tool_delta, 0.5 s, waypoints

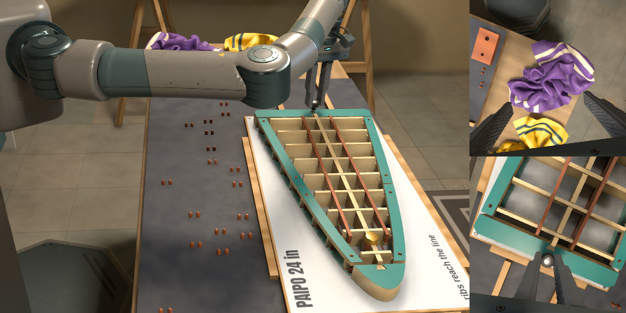R 233 651 1231, 0 100 0, -94 0 -35, 22. L -133 514 1678, 0 100 0, -58 0 81, 128. Base. Camera 1620, 2 56 83, 100 -4 0

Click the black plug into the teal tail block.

R498500504500500500478 L500500500 B500500500
